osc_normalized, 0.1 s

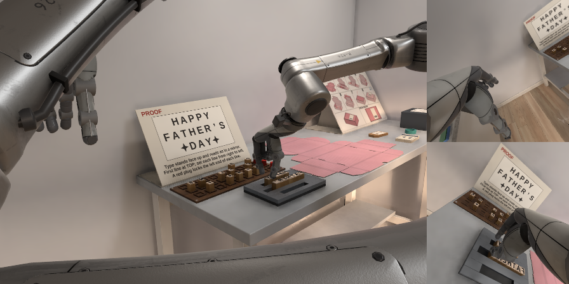R 662 -157 65, 3 -1 -100, 99 -13 3, 10, tips 16 32 134, 16 70 136, 7 47 76, -11 44 69. L 584 335 280, 0 0 -100, -100 0 0, 104, tips 9 10 133, 25 -112 135, 6 -113 135, -11 -113 131. Base. Camera 143 495 364, 72 -65 -25, -68 -73 -5

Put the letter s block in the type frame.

[0.104, 0.087, 0.001, 0.002, 0.001, 0.011, 0.82, 0.000, 0.000, 0.000, 0.000, 0.000, 0.000, 0.000, 0.000, 0.000, 0.000, -0.006, 0.007, 0.003, 0.001, -0.002, 0.000, 0.000, 0.000, -1.00, 0.000, 0.000, 0.000, 0.000, 0.000, 0.000, 0.000, 0.000, 0.000, 0.000, 0.000, 0.000, 0.000, 0.000, 0.000]
